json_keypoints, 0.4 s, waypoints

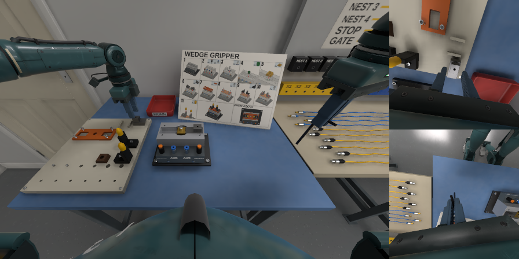R 332 -274 1068, 3 1 -100, -36 93 0, 4. L 553 253 933, -1 -1 -100, 100 0 -1, 35. Base. Head 0 43. Camera 112 0 1245, 73 0 -68, 0 -100 0
{"right": {"points": [328.5, -275.2, 1188.4, 336.3, -285.6, 1068.5, 327.6, -263.0, 1068.4]}, "left": {"points": [554.2, 253.5, 1053.0, 580.9, 252.8, 932.8, 526.0, 253.0, 933.2]}, "base": [0.0, 0.0, 0.000], "head": [0.001, 0.751]}

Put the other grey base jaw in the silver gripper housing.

{"right": {"points": [328.2, -275.4, 1188.6, 335.3, -283.8, 1068.7, 328.2, -265.1, 1068.7]}, "left": {"points": [553.9, 252.6, 1023.5, 581.8, 252.6, 903.6, 527.0, 251.8, 903.4]}, "base": [-0.1, 0.0, 0.000]}
